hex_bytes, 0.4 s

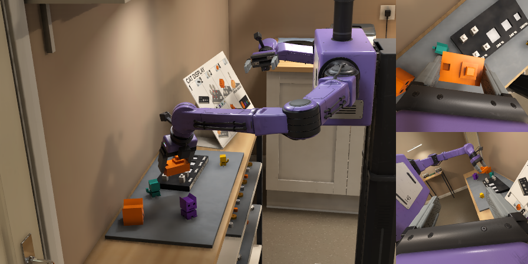R 211 619 2126, -28 7 -96, -94 19 29, 94. L -103 769 1612, -21 88 42, 89 0 45, 78. Base. Camera 893, -2 38 92, 100 4 0

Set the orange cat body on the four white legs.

8008008008008008000009C08B496D54C7FFD004CA800800800
